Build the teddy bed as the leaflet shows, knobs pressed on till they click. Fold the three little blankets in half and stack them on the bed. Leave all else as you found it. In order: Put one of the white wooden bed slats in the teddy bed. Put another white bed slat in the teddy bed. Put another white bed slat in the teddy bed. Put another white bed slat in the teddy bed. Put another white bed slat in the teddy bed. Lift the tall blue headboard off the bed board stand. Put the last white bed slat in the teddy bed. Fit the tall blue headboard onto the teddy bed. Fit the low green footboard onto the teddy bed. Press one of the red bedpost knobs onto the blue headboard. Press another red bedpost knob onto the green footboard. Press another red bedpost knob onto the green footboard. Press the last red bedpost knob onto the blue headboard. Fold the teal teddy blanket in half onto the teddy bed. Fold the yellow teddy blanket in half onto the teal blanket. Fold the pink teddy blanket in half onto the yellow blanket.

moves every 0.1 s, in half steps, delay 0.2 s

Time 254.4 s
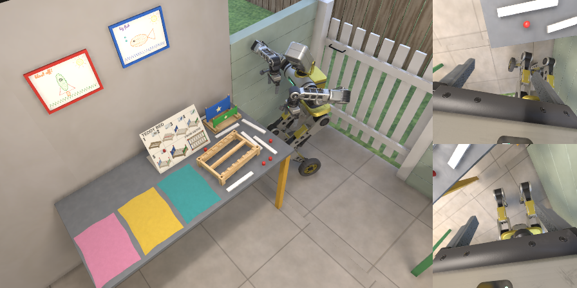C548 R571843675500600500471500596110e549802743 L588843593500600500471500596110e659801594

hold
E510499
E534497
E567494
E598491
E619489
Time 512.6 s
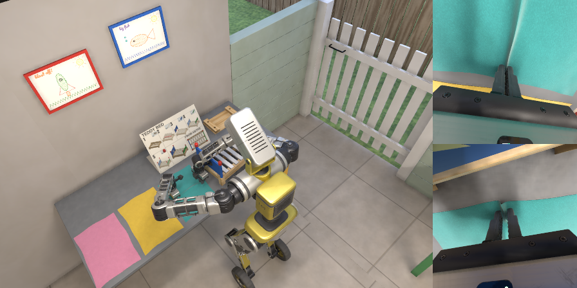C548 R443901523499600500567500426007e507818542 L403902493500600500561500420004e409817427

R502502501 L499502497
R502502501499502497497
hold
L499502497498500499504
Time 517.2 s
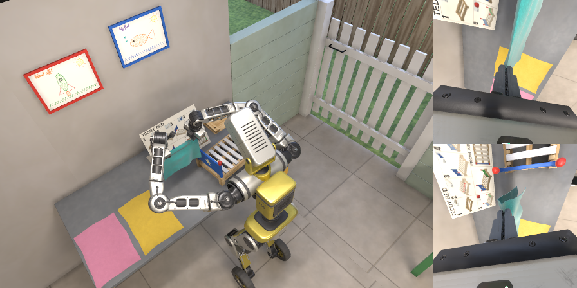C548 R443801525479594527574533442003e521763536 L403801495479594526558534426002e413787419

hold
hold
hold
hold
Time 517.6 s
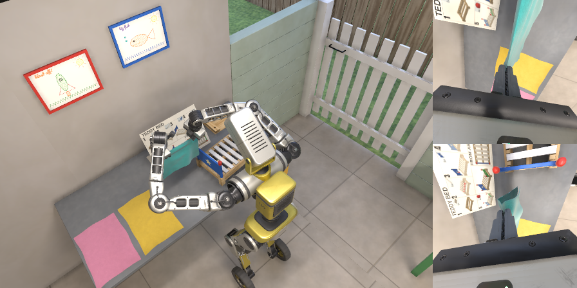C548 R443801526479594526574533442003e521763536 L403801495479594527558534426002e413787419

hold
hold
hold
L500500500
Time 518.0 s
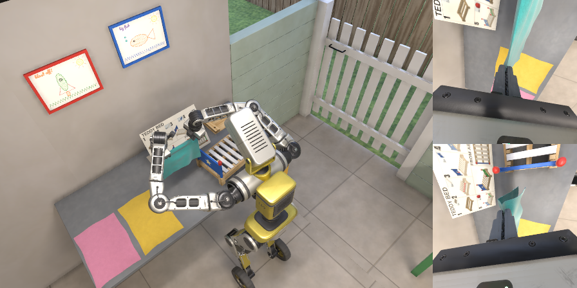C548 R443801526479594526574533442003e521763536 L403801495479594527558534426002e413787419

hold
hold
hold
hold
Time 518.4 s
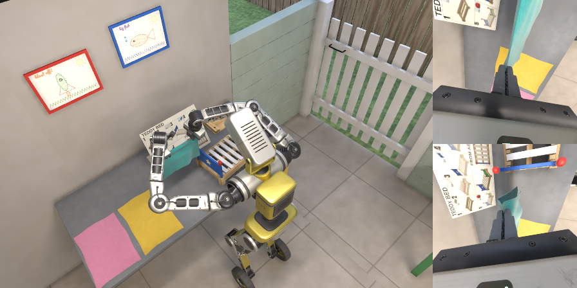C548 R443801526479594526574533442003e521763536 L403801495479594527558534426002e413787419

hold
hold
hold
hold
hold
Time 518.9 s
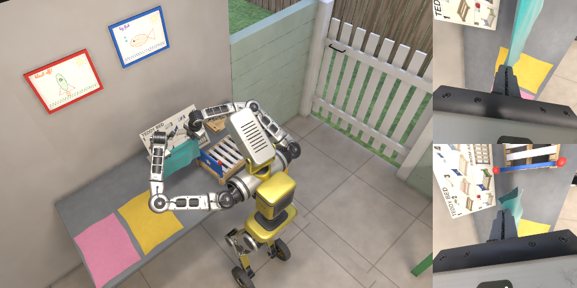C548 R443801526479594526574533442003e521763536 L403801495479594527558534426002e413787419

hold
R506498509 L506500506
R512498518 L513500516
R521498533500498500500 L523498530501498503500e503482521
R531498544 L530498542
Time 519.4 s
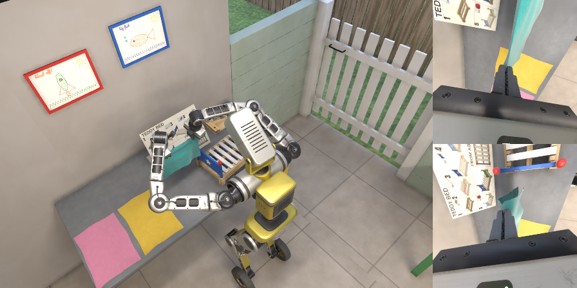C548 R444801527479594527574533442003e521763537 L404801496479594527558534426002e413787419

R536498555500498500500 L539496550501498503500
R538498562 L543496558501496503500
R542498564501498498500e548500539 L545498559501496503500
R542498564501496498500e551500536 L545498559503498502500
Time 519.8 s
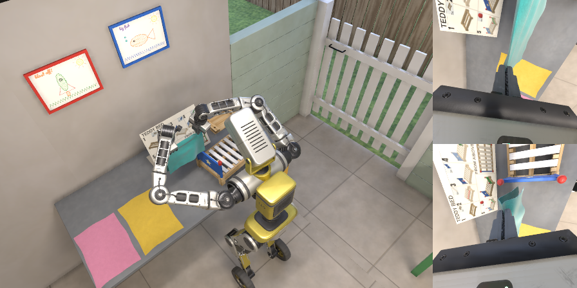C548 R450800537478594526575533443003e528763544 L411800506477594527559535427002e413783427

R542496564 L545498559503498502500
R542498564500498500500 L544498560501496503500
R541500565 L543498562e522476560
R541500565500498500500 L543500562501498503500e526476558
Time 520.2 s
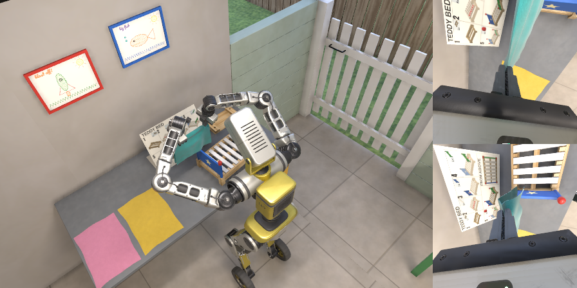C548 R459800552478594526576533445003e539764553 L421800520475593527560537429002e415778439

R540498563501498498500 L544498560
R540500563501498498500 L544500560502498501500
R541500565 L543500562502496501500
R541500565501498498500e539510517 L543500562
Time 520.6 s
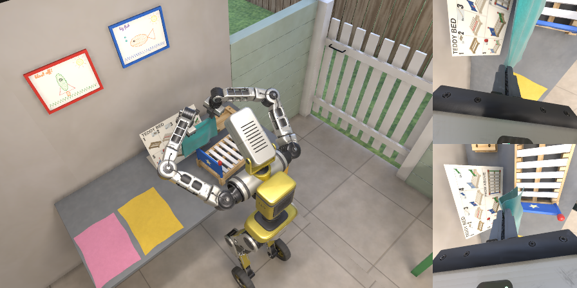C548 R468800566478594526577533446003e549766560 L431800533473592527561538430002e421773454

R542500564e539508514 L544500560501498503500
R540498563e537512513 L542500559502498504500
R542500564500498500500e534514513 L544500560
R541502565e533514512 L543502562502498501500
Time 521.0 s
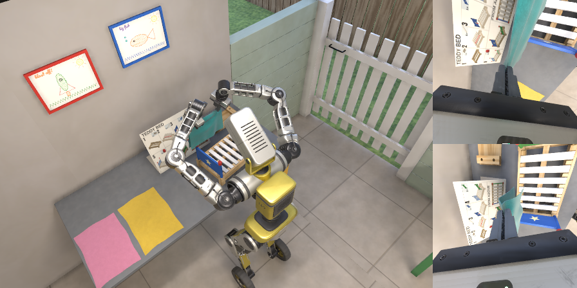C548 R477800580478594526578533447003e558769564 L441800547471592526562539432002e429771468

R536504565503498499500 L538506562502496501500
R530510563 L532512560501496503500
R514526555501498498500 L513526552
R496542545 L493542543501498503500
